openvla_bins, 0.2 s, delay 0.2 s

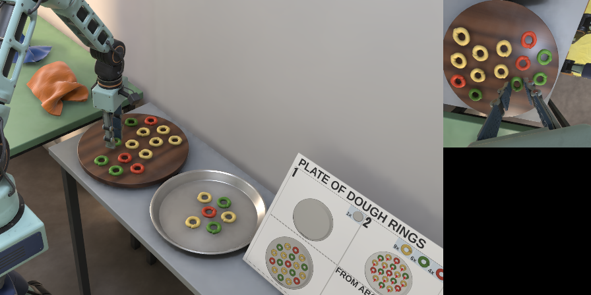R -303 -30 1629, -6 77 64, -31 59 -74, 33. Base. Camera 1110, 6 -77 -64

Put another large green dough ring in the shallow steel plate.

152 142 111 127 138 136 57 128 128 128
